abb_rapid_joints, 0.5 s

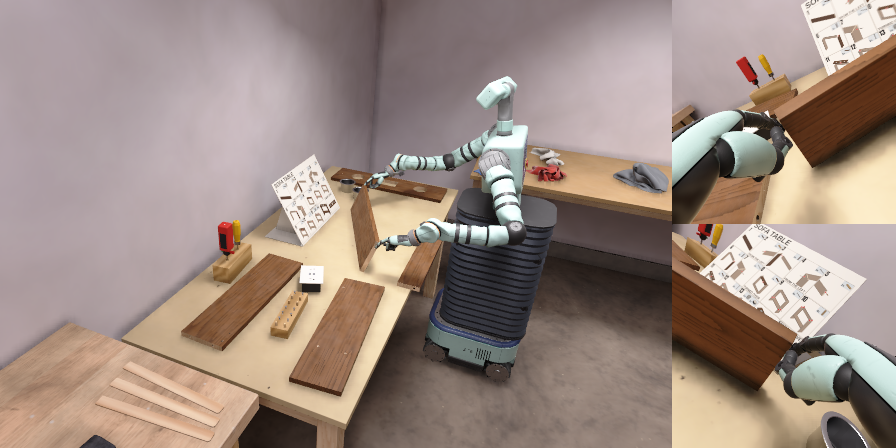R joints 54 18 -40 79 48 -55 47, 607 44 825, 9 38 -92, 89 38 25, 0, tips 28 65 79, 21 93 101, 5 34 54. L joints -28 51 31 108 75 -40 28, 359 564 827, 35 -17 -92, -86 -44 -25, 0, tips 27 -66 79, 23 -92 102, 5 -33 54. Torso joints 209. Base. Camera -35 2103 1787, 33 -82 -47, -92 -39 4
T_ROB_R: MoveAbsJ [54.3,18.4,-39.8,78.8,48.1,-54.7,47.1], vmax, fine, tool0;
T_ROB_R: g_MoveTo 0.0;
T_ROB_R: Set_thumb [27.5,65.4,79.1];
T_ROB_R: Set_index [21.0,93.1,101.1];
T_ROB_R: Set_middle [5.0,33.8,53.6];
T_ROB_L: MoveAbsJ [-28.5,51.1,31.3,108.1,74.5,-40.4,28.2], vmax, fine, tool0;
T_ROB_L: g_MoveTo 0.0;
T_ROB_L: Set_thumb [27.1,-65.5,79.2];
T_ROB_L: Set_index [23.5,-92.2,101.9];
T_ROB_L: Set_middle [4.6,-33.5,53.6];
Set_torso [209.1];
Set_base [0.0,0.0,0.0];

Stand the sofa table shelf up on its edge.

T_ROB_R: MoveAbsJ [71.9,11.7,-39.7,53.7,69.2,-66.0,40.1], vmax, fine, tool0;
T_ROB_R: Set_thumb [27.5,65.9,79.3];
T_ROB_R: Set_index [38.5,91.9,99.7];
T_ROB_R: Set_middle [4.9,33.8,53.5];
T_ROB_L: MoveAbsJ [-20.2,68.9,25.6,97.0,92.0,-55.0,36.0], vmax, fine, tool0;
T_ROB_L: Set_thumb [27.1,-65.5,79.1];
T_ROB_L: Set_index [39.0,-88.5,101.1];
T_ROB_L: Set_middle [4.5,-33.5,54.2];
Set_base [0.0,-0.1,0.0];
